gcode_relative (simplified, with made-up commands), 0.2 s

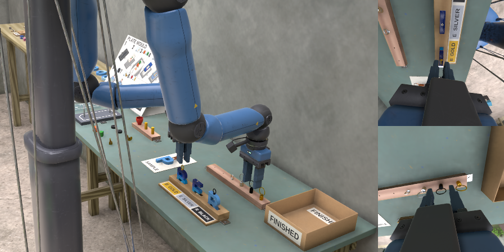R 479 -137 63, 0 0 -100, -2 -100 0, 40. L 323 32 108, 0 0 -100, -99 17 0, 14. Base. Camera -550 -1223 860, 53 75 -38, 83 -56 5

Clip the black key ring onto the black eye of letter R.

T1 G91 G1 X0.0 Y0.1 Z-5.1
